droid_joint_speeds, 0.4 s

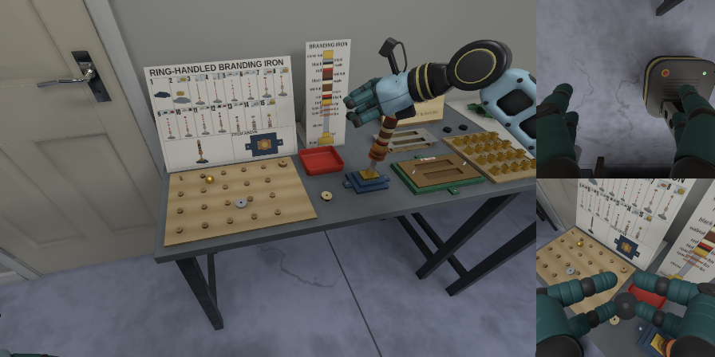R joints 52 71 -31 104 96 -62 75, 568 -284 1038, 63 51 -59, 64 -77 1, 13, tips 19 -15 109, 19 14 109, -19 17 110, -19 -17 110. L joints 85 114 -105 143 -105 76 -59, 251 369 789, 0 0 -100, 0 -100 0, 112, tips 19 66 131, 19 -66 131, -19 -66 131, -19 66 131. Torso joints 600. Base. Head -12 45. Camera 131 -17 1303, 69 -15 -71, -21 -98 0

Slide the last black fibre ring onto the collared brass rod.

[0.11, 0.13, 0.07, -0.12, -0.20, -0.08, 0.46, 0.88, 0.000, 0.000, 0.000, 0.000, 0.000, 0.000, 0.000, -0.005, -0.003, 0.000, 0.002, -0.002, 0.00, 0.00, 0.00, 0.00, 0.00, 0.00, 0.00, 0.00, 0.000, 0.000, 0.000, 0.000, 0.000, 0.000, 0.000, 0.000, 0.000, 0.000, 0.000, 0.000, 0.000, 0.000, 0.000, 0.000, 0.00, 0.00]
